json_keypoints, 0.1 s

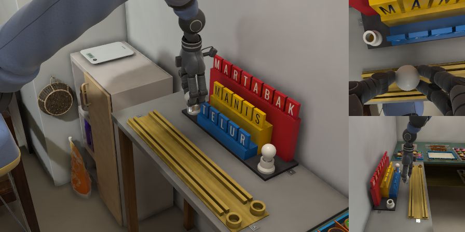R 651 -405 160, 8 6 -99, -44 -90 -9, 33, tips 0 -30 176, 15 27 178, -15 26 178. Camera -241 -1166 841, 61 57 -54, 68 -73 0
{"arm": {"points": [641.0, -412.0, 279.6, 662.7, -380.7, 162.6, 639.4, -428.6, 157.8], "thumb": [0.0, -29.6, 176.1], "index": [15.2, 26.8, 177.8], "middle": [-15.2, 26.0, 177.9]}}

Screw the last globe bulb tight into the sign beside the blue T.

{"arm": {"points": [676.3, -378.9, 272.4, 692.5, -349.3, 155.7, 681.6, -385.9, 151.2], "thumb": [0.0, -18.9, 172.7], "index": [15.2, 18.2, 175.7], "middle": [-15.2, 17.1, 175.6]}}
